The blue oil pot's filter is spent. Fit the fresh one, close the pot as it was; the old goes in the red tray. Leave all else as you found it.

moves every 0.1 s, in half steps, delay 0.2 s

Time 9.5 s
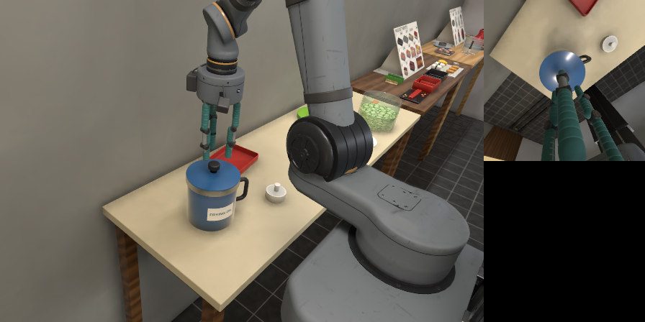C534 R495618431501600500565500576043e521506394

R500534500501498502460
R500520500501498502460
R500508500500500500461
R500502500
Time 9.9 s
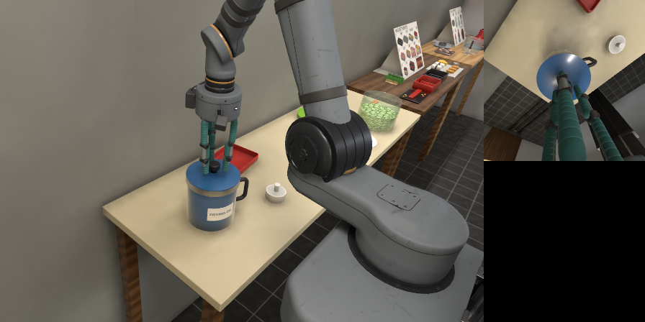C534 R494628431500600500565500576039e517509399

hold
R500498500
R500494500
R500476500
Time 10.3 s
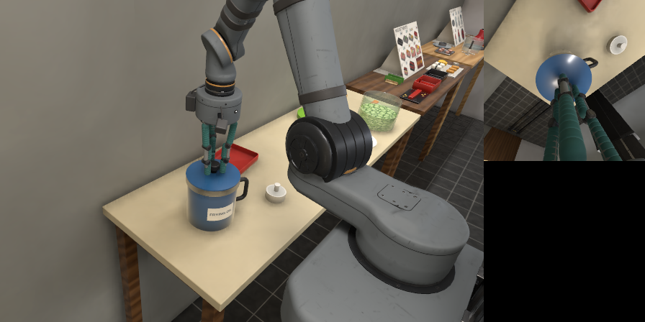C534 R494629431500600500565500576028e517510400

R501456497
R502430487
R505410476
R507406457
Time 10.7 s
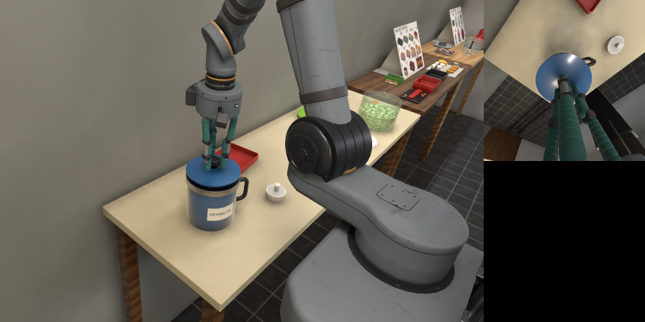C534 R494624431500600500565500576028e519508397

R512414436
R514426420
R514436411
R516460406
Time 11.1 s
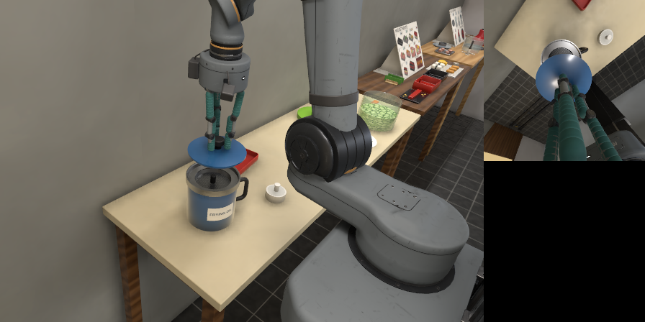C534 R496605422500600501565500576028e529501382

R516488406
R512530420497500499500
R508562440
R504560466
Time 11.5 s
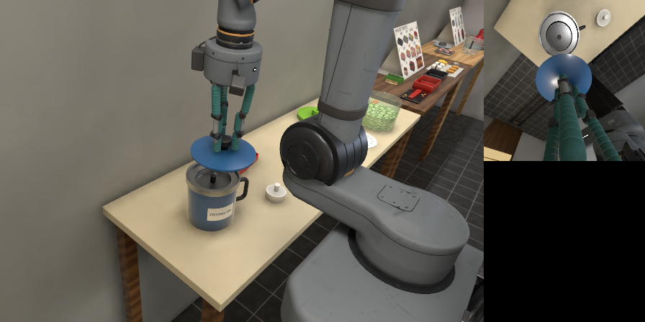C534 R500596403500600501565499576028e539500364

R503542485
R503532494
R502530496e475500505
R498530497e463500496
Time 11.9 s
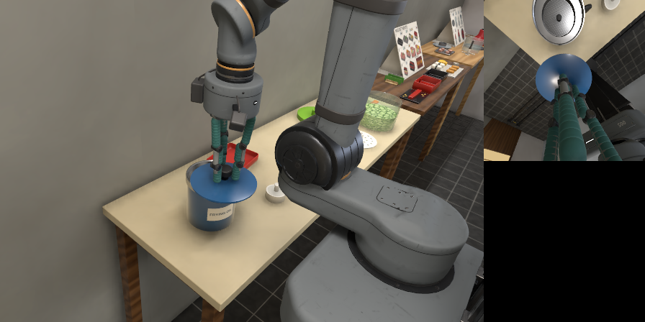C534 R501608395500600500565500576028e537500362

R497530495e451502487
R500538496e440504488
R503562494e429512508
R503584494e429524536
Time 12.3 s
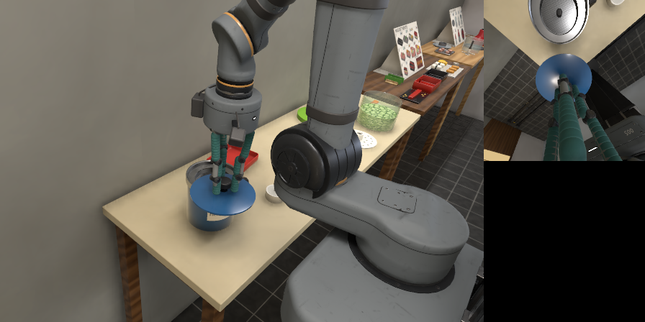C534 R501614394500600499565501576028e530500362

R502600496e435540560
R499606498e441558570
R499608498e450574570
R500604500
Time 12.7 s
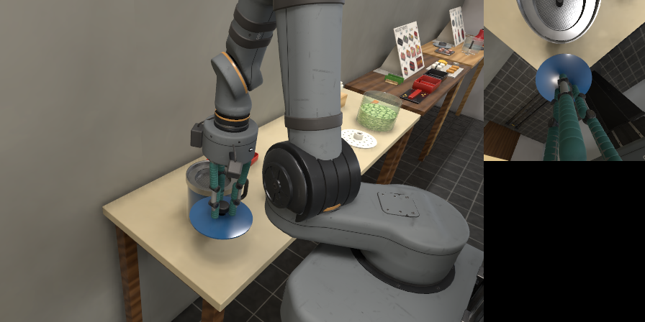C534 R501632393500600499565500576028e515505370

R500588500
R499568503
R500548500
R500530500
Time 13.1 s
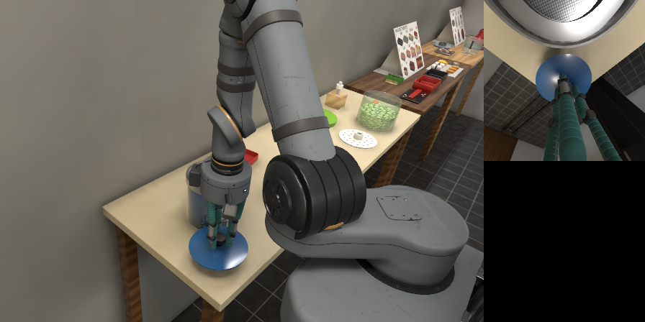C534 R501653392500600500565500576028e505521385

R499514498
R500504500
hold
Re517508453
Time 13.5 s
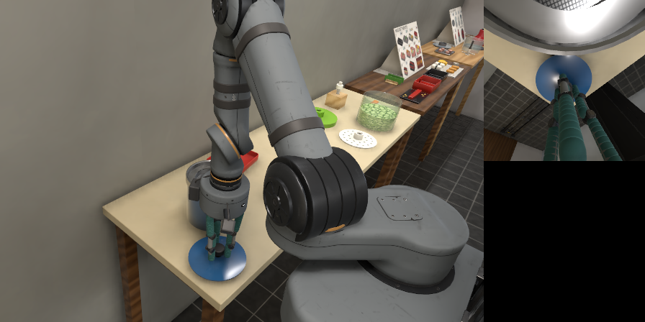C534 R502661392500600500565500576028e503527390

hold
hold
hold
R499502503500500500522
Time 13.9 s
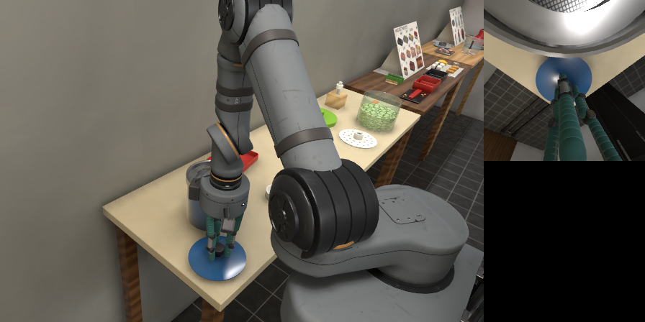C534 R502661392500600500565500576028e505528384

R500500500
R500498500
R500492500
R500476500
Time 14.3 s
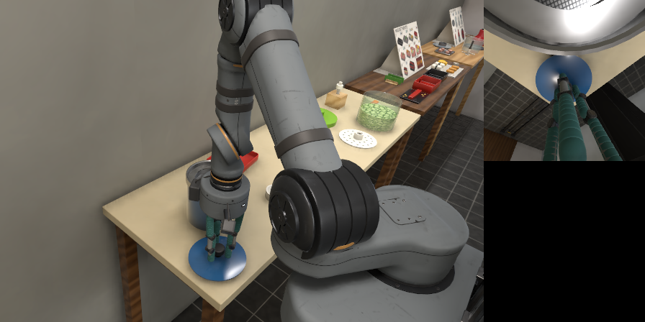C534 R502661392500600500565500576034e505528384

R500460500
R500456500
R500462500
R497464499
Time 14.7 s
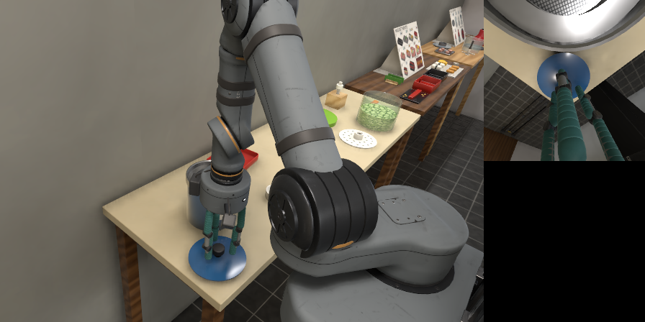C534 R501656392500600500565500576050e507524381

R498462501
R501462502e501460513
R503446505499500498484e508450502
R501420518e532446454
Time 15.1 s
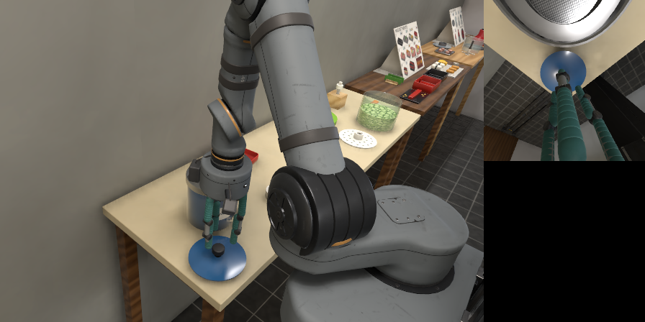C534 R501647392500600500565500576050e509517376

R495408532e538460437
R491416553e528478468
R487442583
R482470607
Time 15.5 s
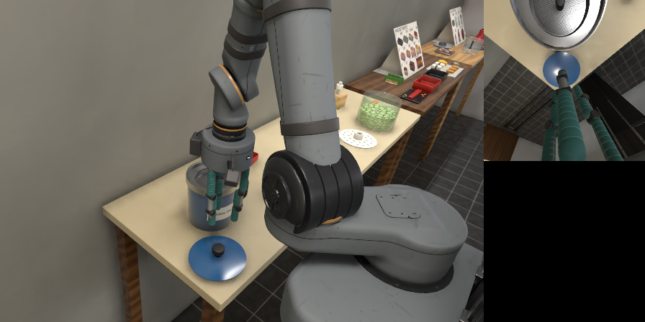C534 R501632396500600500565500576039e514507369

R481488612
R482500607
R485508591
R489516566
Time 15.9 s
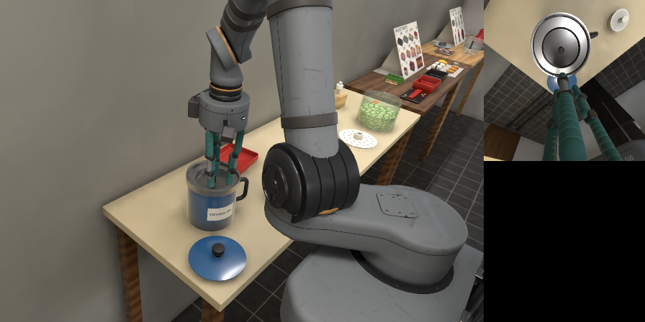C534 R497624416501600499565500576034e514508378

R492516539
R497508515
hold
hold
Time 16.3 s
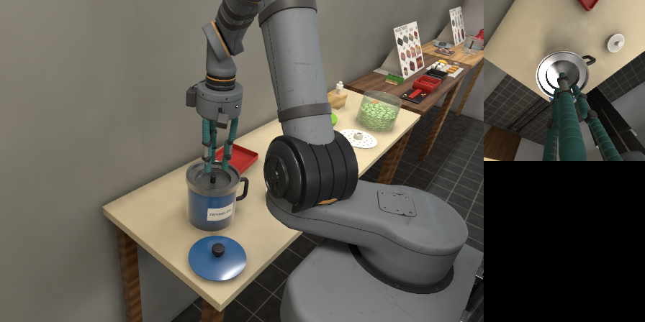C534 R495626430501600499565500576034e512513390

hold
hold
R499520498500500500493
R499540498
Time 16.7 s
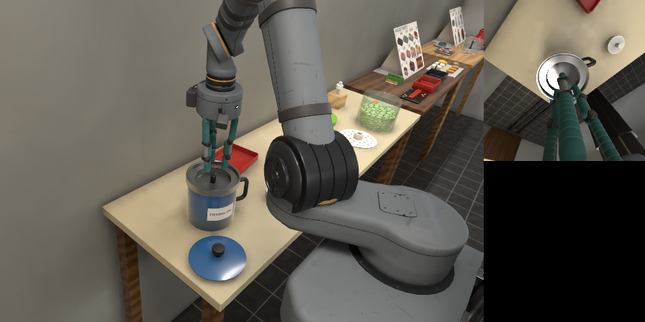C534 R494626431500600500565500576034e512513390

R500550500
R499544503501500502473
R500526500
R499510498
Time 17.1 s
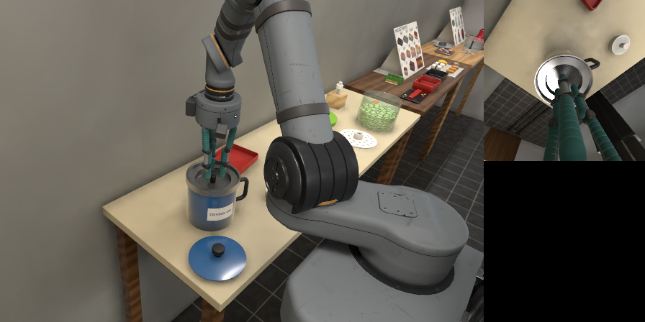C534 R494633431501600499565500576027e510517394

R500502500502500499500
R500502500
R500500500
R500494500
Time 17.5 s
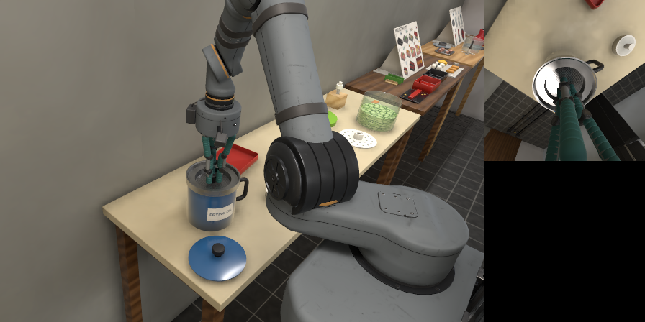C534 R494637431500600500565500576013e510518395

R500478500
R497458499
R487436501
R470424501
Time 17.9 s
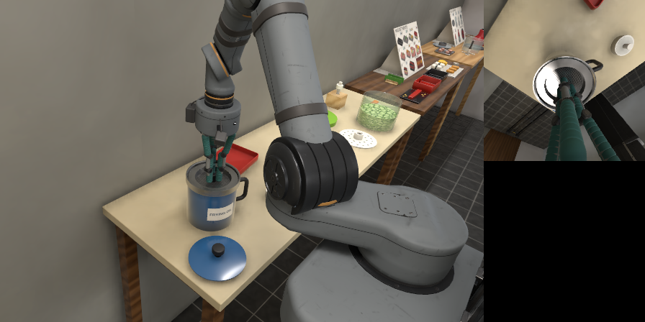C534 R494634431500600500565499576012e511516392

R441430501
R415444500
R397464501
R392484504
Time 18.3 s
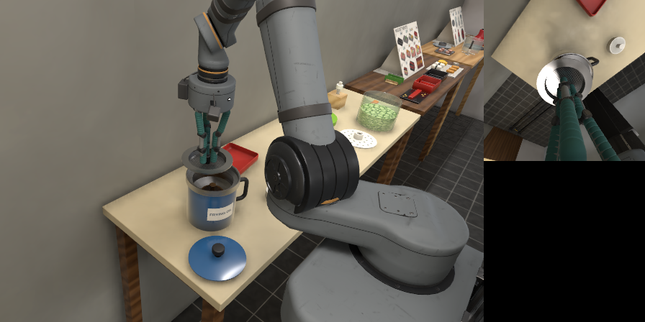C534 R488620431500600501565499576014e510512388

R399516505
R411546505
R435576503
R457596501
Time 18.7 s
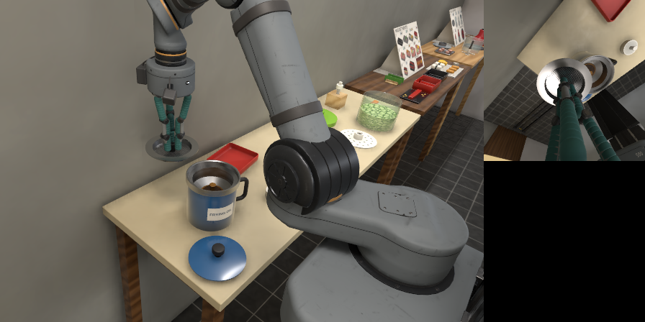C534 R466617431502600500565499576012e499518389

R478608501
R488610500
R496610500e474562519
R498606501e477570516
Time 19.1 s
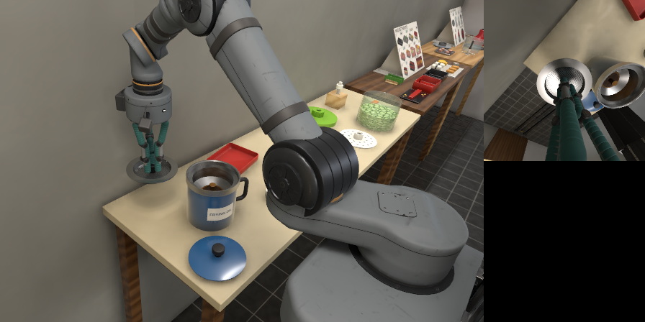C534 R456636431502600500564499576012e489530395

R498590501e482558517
R500570500e487544514
R501548502e493530508
R503530501e498522504
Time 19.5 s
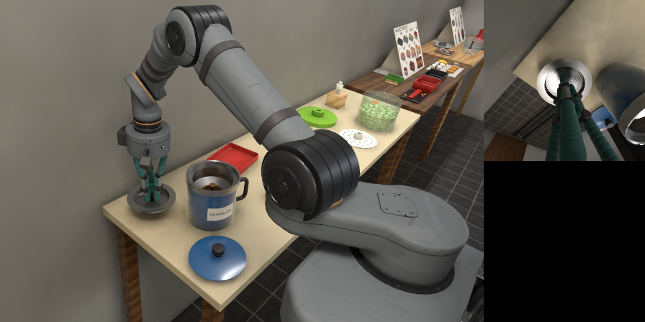C534 R456658431501600500565499576012e484544399

R500514500
hold
hold
R500506500500500500522
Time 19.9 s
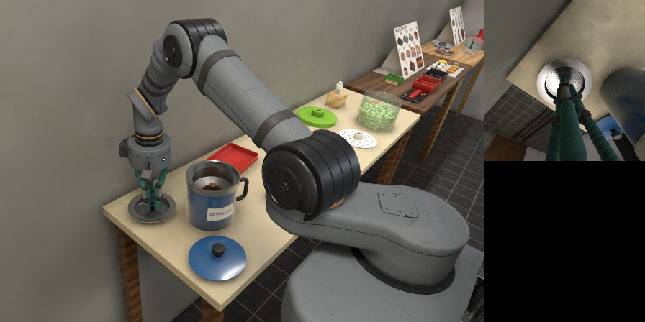C534 R456664431500600500565500576012e483548400

R500504500
R502500499
R502492499
R502474499
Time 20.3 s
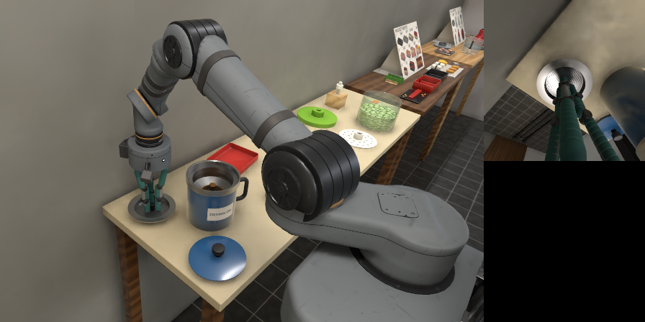C534 R456665431500600500565500576019e483548400

R500454500
R502424499
R508402498
R520390498
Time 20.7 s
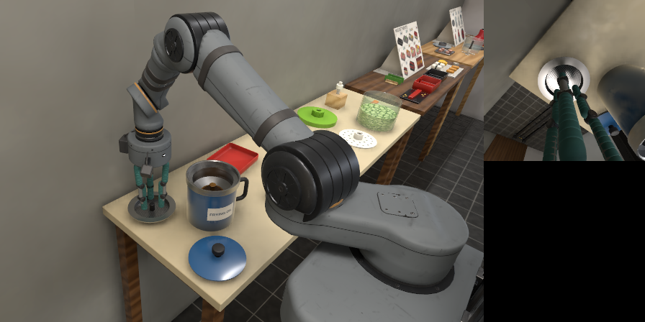C534 R456659431500600501565500576034e484544399

R531390498
R550398499
R566410499
R587432499
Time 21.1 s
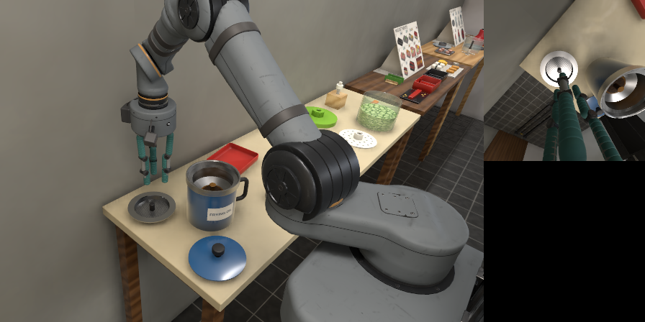C534 R459637431499600501565499576034e491529393

R602456497
R609486498
R606510497
R580526498
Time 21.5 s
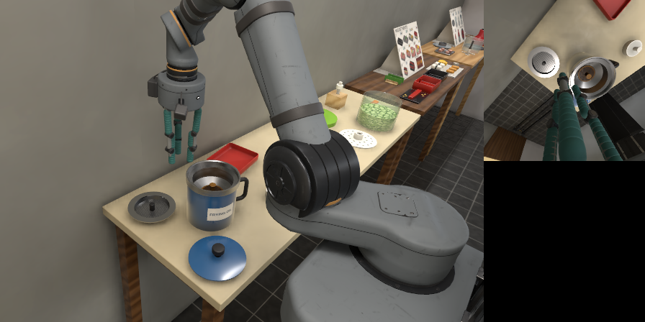C534 R476622431499600501565500576034e504516389

R550530499498500497500
R522520499
hold
R502500499
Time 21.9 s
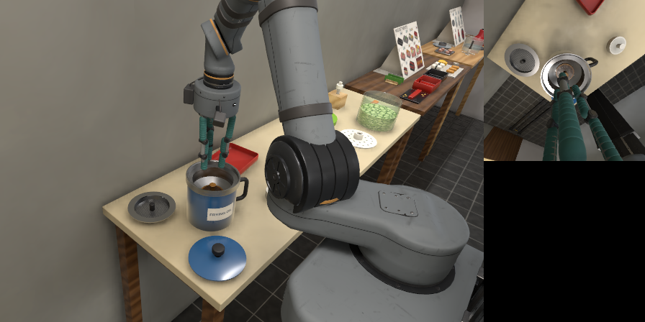C534 R494626431500600500565500576034e512513390

hold
hold
hold
R500518500500500500496
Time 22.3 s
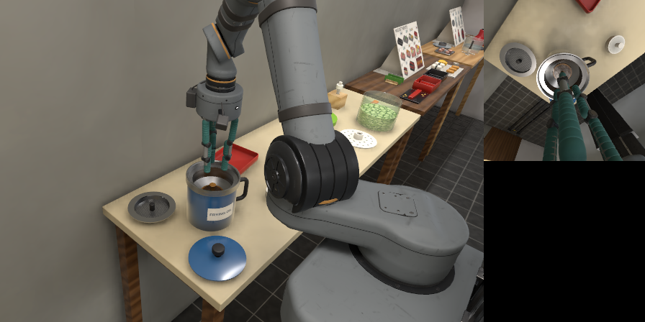C534 R494627431500600500565500576034e512513390

R500538500
R500560500
R498570501
R500562500
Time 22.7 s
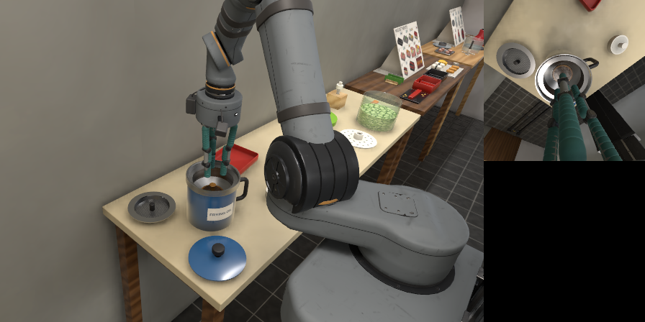C534 R494632431500600500565500576030e511515392

R500544500501500502470
R500524500
R500510500
hold
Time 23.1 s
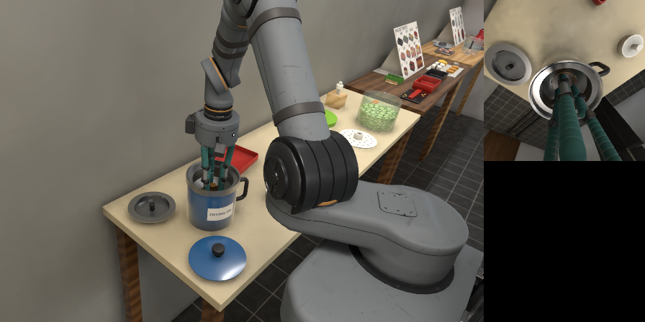C534 R494644431500600500565500576024e508522398

hold
R500498500
R500494500
R500476500
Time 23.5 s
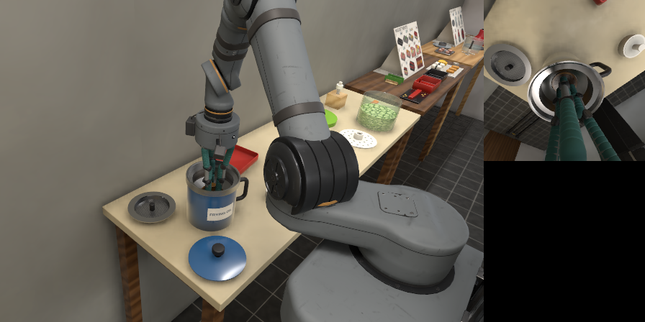C534 R494644431500600500565500576016e508522399

R500456500
R502428499
R502406499
R503400505499500498500
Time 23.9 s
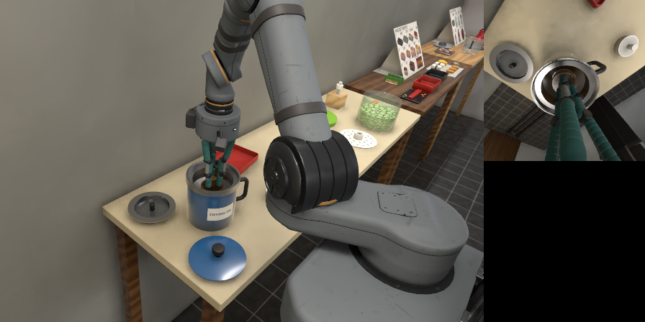C534 R494638431500600500565500576016e509519396

R505408518
R511436547e514496508
R519468577
R523500597
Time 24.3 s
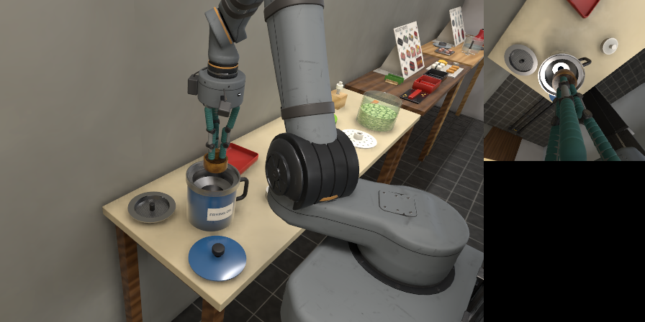C534 R495618433500600501565499576016e514510388

R526520607
R527534604
R525542601
R524548599
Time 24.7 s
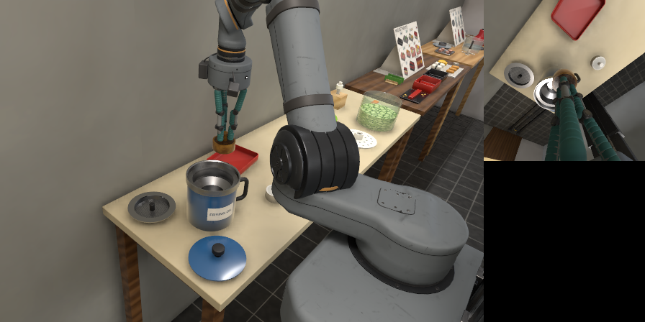C534 R500618454501600499565500576016e516516402

R523552597
R522558596
R522562591
R521568585
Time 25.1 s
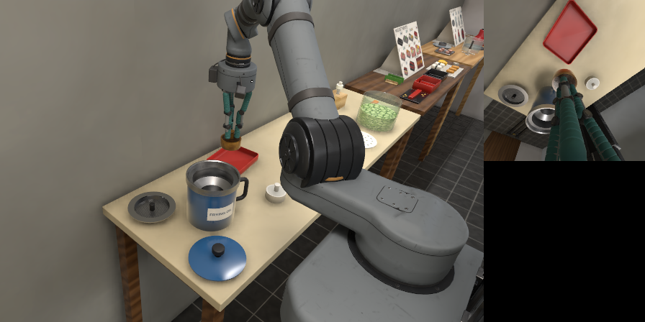C534 R504629474501600499565500576016e519529421

R519568577
R511560556
R505546534
R501526513
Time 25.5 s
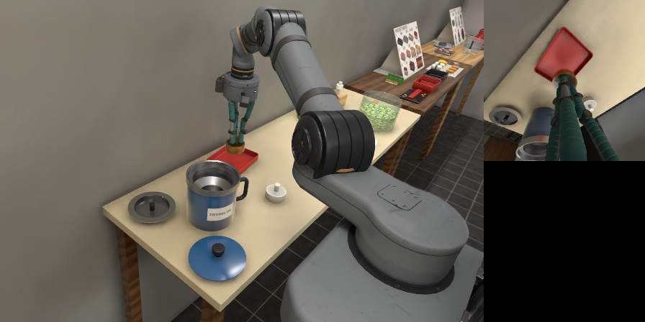C534 R508643491501600499565500576016e523547437

hold
hold
hold
R501500502
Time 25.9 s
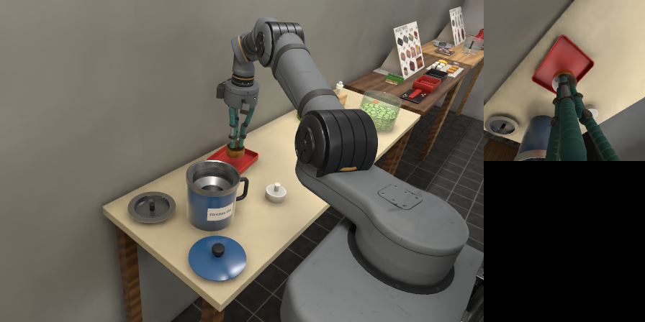C534 R509647494500600500565500576016e524554440

hold
R500500500
hold
R500502500
R504512502
R506526503
